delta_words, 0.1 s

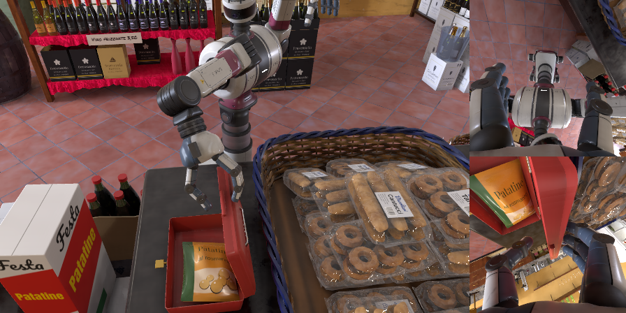R -36 533 521, 37 76 -54, 92 -38 10, 51, tips 0 -34 145, 23 33 147, 0 34 147, -23 33 147. L 272 348 1160, 0 100 0, -63 0 -78, 126, tips 0 76 145, 23 -74 147, 0 -74 147, -23 -74 147. Camera 747, -1 63 78, 100 1 0

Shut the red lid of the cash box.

R left 38 down 13 near 4 tipaway 1 tipright 9 close 1t500500500i500501500m500499500r500500500 L right 0 tipaway 0
